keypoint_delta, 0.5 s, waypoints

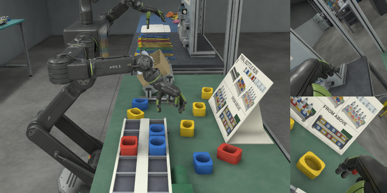R 89 512 1069, -1 100 -1, 100 1 -4, 68, tips 15 5 125, 24 89 125, 7 89 126, -10 40 66, -22 39 60. L 64 316 1943, 30 95 10, -90 32 -30, 96, tips 15 12 123, 21 -106 124, 4 -106 125, -13 -107 122, -28 -104 102. Base. Camera 654, -1 39 92, 100 2 0

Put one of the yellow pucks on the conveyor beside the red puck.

R568520608497501502506500500t500500500r500500500l500500499 L500500500 B500500500
